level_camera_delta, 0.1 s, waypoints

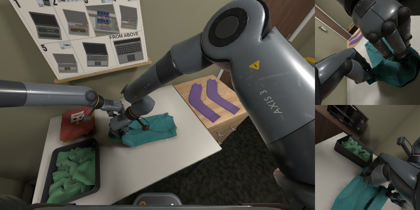R -183 525 271, -17 99 -3, -96 -17 -23, 0, tips 16 37 124, 24 51 125, 6 52 126, -13 47 121. L -211 531 382, 1 100 9, -95 4 -32, 1, tips 15 -34 124, 24 -52 125, 6 -51 126, -13 -48 121. Base. Head 0 49. Camera 640, 0 75 66, 100 0 0

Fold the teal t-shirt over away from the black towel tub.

R516488502500500500500t506538481i498477489m500487493r500500500 L516488502501501501499t506462481i498521489m500515492r499499500 B500500499 E503500
